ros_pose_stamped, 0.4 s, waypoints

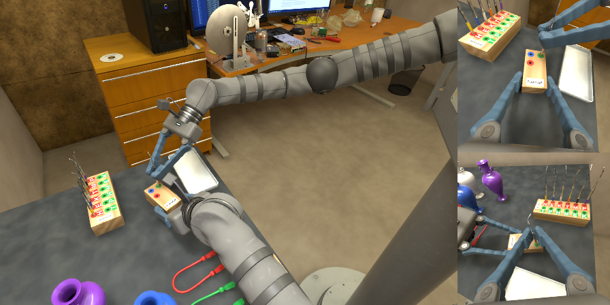R 724 139 93, 26 79 -55, 95 -32 0, 4. L 667 175 27, 71 -39 -59, -46 -89 3, 49. Camera 372 532 586, 26 -71 -66, -94 -34 -1
right_pose: {position: {x: 0.7240, y: 0.1388, z: 0.0926}, orientation: {x: -0.715, y: -0.516, z: -0.383, w: 0.276}}
right_gripper: {position: 0.0040}
left_pose: {position: {x: 0.6672, y: 0.1747, z: 0.0268}, orientation: {x: 0.869, y: -0.203, z: 0.435, w: 0.121}}
left_gripper: {position: 0.0489}

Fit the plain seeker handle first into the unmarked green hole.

right_pose: {position: {x: 0.7233, y: 0.1389, z: 0.0820}, orientation: {x: -0.716, y: -0.516, z: -0.382, w: 0.276}}
right_gripper: {position: 0.0000}
left_pose: {position: {x: 0.6673, y: 0.1746, z: 0.0268}, orientation: {x: 0.869, y: -0.203, z: 0.435, w: 0.121}}
left_gripper: {position: 0.0364}
